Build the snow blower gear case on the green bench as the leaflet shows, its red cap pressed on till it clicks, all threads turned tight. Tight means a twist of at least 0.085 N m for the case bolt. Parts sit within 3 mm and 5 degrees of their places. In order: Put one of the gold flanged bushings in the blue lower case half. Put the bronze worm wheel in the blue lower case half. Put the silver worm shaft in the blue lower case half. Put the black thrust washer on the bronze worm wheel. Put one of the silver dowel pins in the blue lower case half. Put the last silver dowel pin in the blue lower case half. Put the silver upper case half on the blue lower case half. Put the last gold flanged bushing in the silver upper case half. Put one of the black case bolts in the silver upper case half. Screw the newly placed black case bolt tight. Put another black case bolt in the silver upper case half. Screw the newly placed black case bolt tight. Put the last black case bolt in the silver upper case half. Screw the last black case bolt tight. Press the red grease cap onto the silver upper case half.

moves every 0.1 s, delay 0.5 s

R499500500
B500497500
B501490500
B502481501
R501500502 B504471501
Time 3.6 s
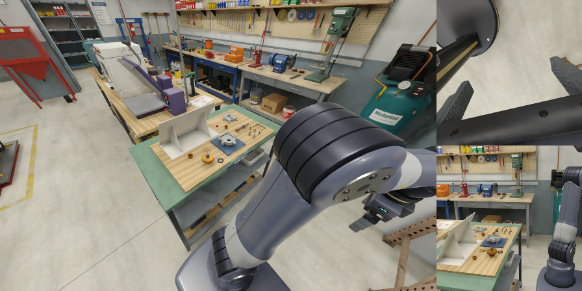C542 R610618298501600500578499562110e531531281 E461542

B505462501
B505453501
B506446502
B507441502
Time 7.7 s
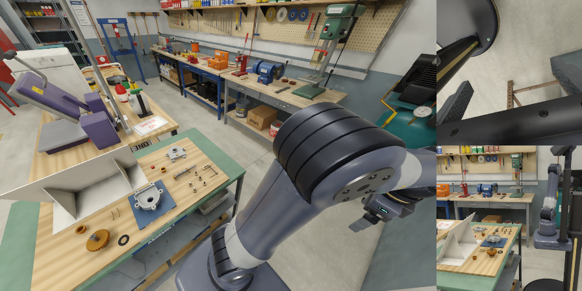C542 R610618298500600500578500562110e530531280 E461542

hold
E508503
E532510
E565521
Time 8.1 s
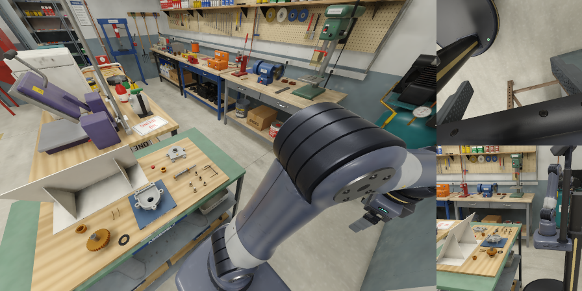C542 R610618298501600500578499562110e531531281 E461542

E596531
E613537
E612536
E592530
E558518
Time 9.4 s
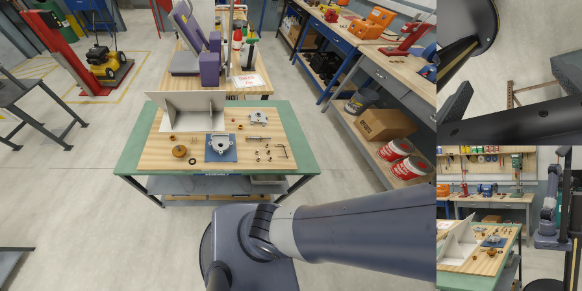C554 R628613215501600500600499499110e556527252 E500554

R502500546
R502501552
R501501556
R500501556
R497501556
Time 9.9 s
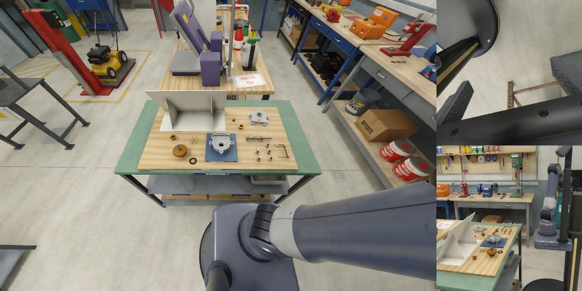C554 R629614220501600500600499499110e556527252 E500554

R495501554
R492502554
R489502555
R485503554
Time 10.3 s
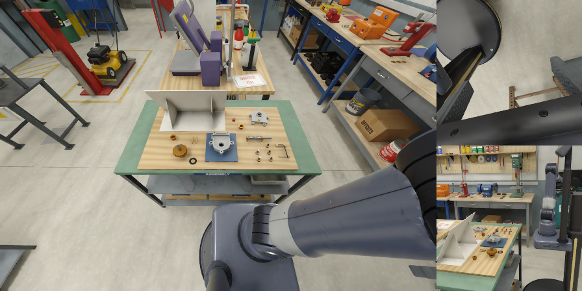C554 R630614242501600500600499499110e551526258 E500554

R482503553500500500500
R479503552
R477503550
R474504548
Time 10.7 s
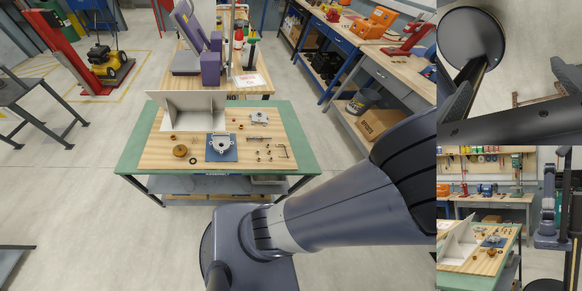C554 R627615266501600500600499499110e548525261 E500554

R471505548
R469505546
R467505544
R464506542
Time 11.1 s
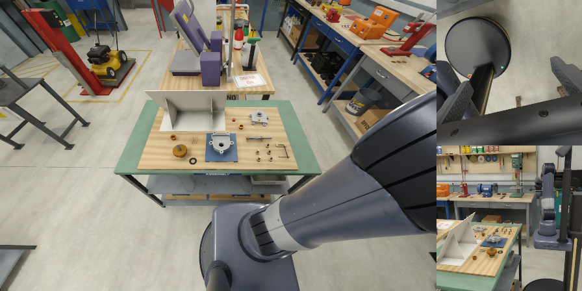C554 R619616289501600499600499499110e545525264 E500554

R462506540
R461506537
R458507536
R456507534
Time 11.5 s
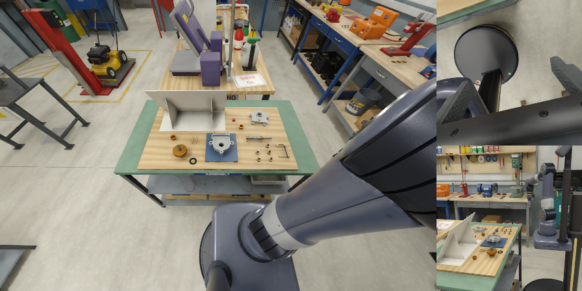C554 R606618309501600499600499499110e542525265 E500554

R455507531
R452508527
R451508524
R450508522
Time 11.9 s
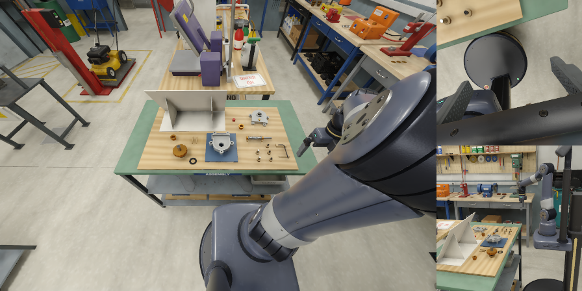C554 R589621327501600499600499499110e542525267 E500554

R450509520
R449509517
R450508516
R457507513
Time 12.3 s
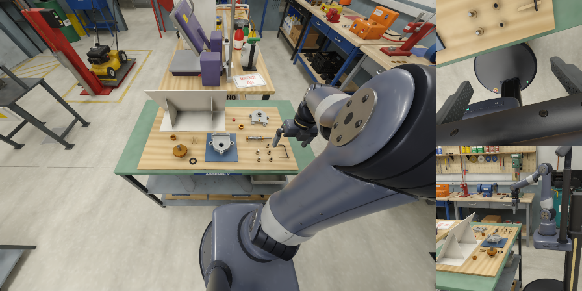C554 R569624339501600500600499499110e541525270 E500554

R468506509
R483503505
hold
hold
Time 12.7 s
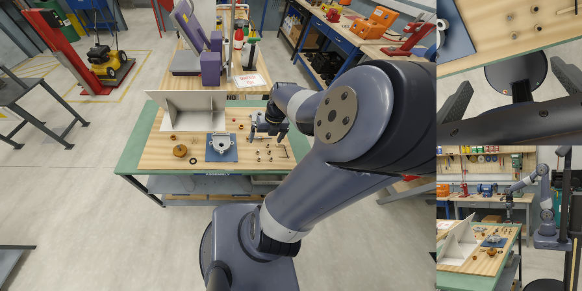C554 R547628348501600500600499499110e539525274 E500554

hold
hold
hold
B504500500
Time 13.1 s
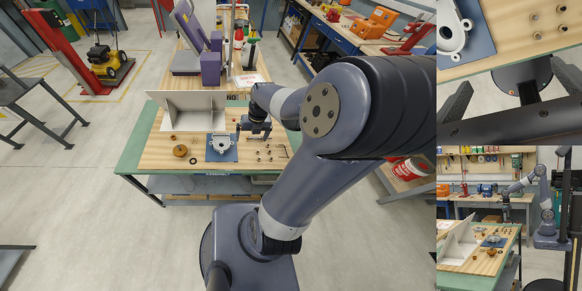C554 R535630351500600500600500499110e537526279 E500554

B514500500
B523500500
B522500500
hold
hold
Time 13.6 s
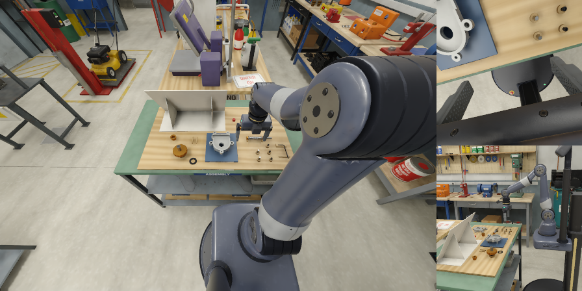C554 R535630351500600500600500499110e537526279 E500554

R500498496
hold
hold
hold
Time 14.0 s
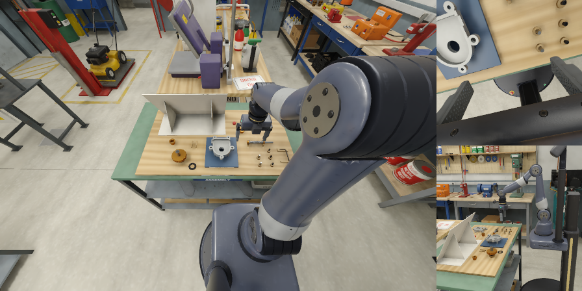C555 R535630351500600500600500499110e537526277 E500554

hold
R501506513500500500460
R501514527500500500460
R501521540500500500460
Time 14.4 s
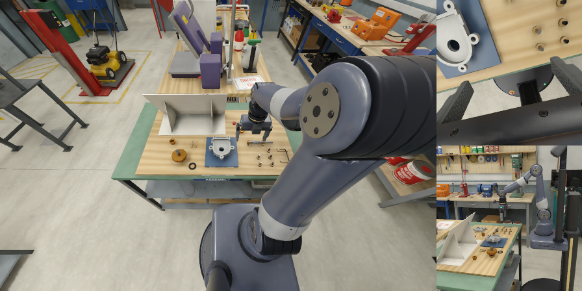C554 R535630351500600500600500499110e537526279 E500554

R501522545500500500460
R501524548
R501524547
R502524546
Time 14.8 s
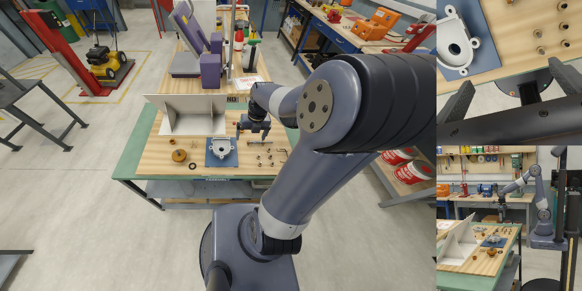C554 R535632355500600500600500499101e537527282 E500554

R502526547
R501528545
R501531541
R501531530
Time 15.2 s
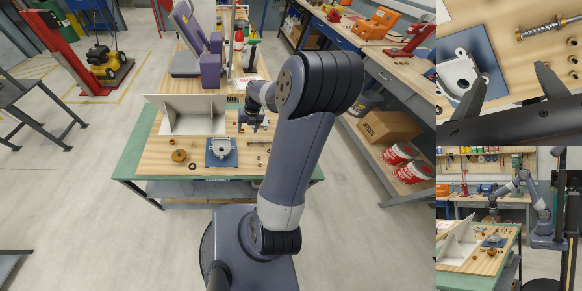C554 R535642374500600499600500499065e537534302 E500554

R501526518
R501515508
hold
hold
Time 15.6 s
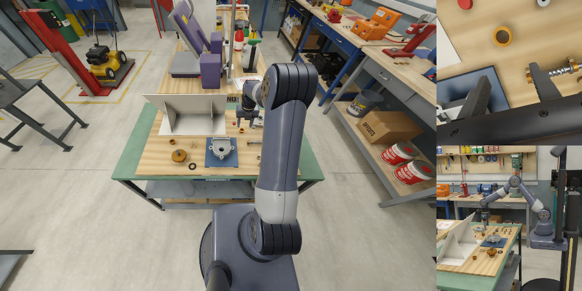C554 R536655395500600499600500499056e537547321 E500554

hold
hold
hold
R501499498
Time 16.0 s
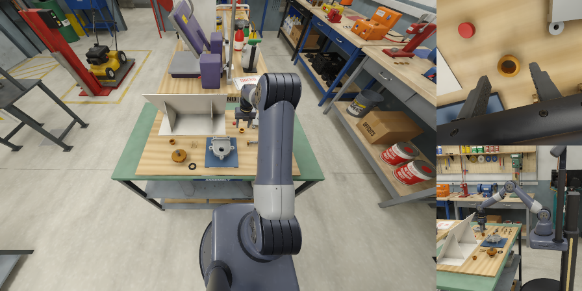C554 R536664401500600499600500499056e537557331 E500554

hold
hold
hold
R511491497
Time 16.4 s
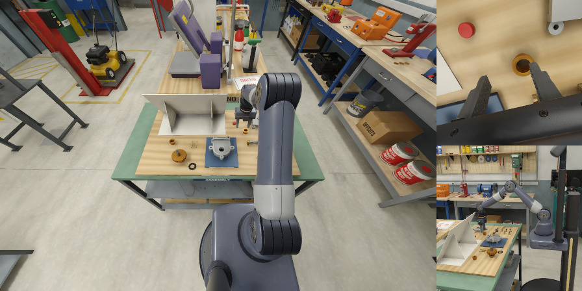C554 R536664402500600500600500499056e537557331 E500554

R523485494
R536489491
R543498489
R536507491
R525511493
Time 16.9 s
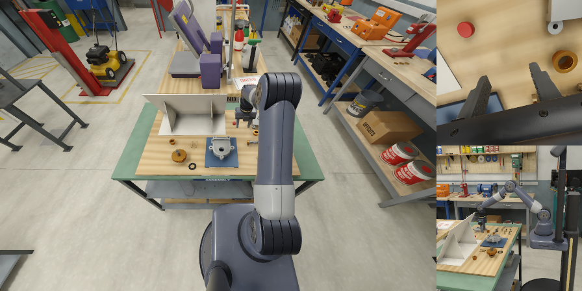C554 R537664401500600500600500499056e537557331 E500554

R513509496
hold
hold
hold
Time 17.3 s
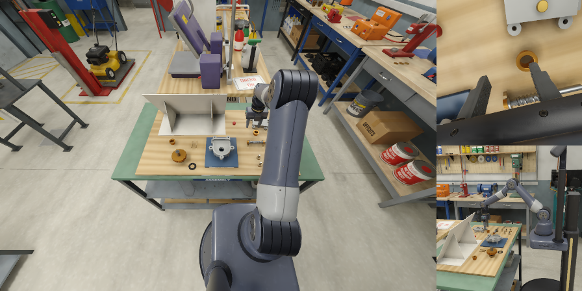C554 R552661398500600500600500499056e544554328 E500554

R501507499
R501514499
R501517499
R500515500
R500509499
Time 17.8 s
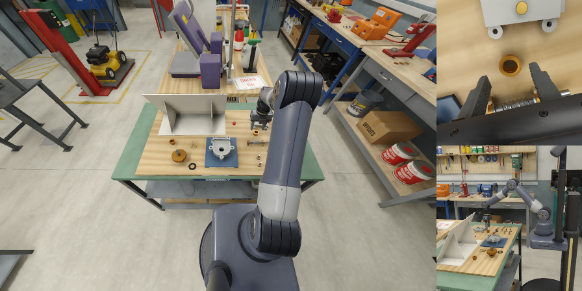C554 R557664397500600500600500499056e547555328 E500554

R500502499
hold
R500499499501500500460
R500499499501500500460
